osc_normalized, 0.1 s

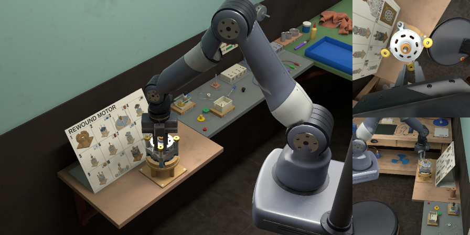R 505 -13 160, 0 1 -100, -94 -34 0, 18. Base. Camera 54 1064 1189, 27 -74 -62, -94 -34 -1

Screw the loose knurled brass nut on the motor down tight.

[0.002, 0.002, -0.001, 0.000, 0.000, -0.324, 0.82, 0.000, 0.000, 0.000]
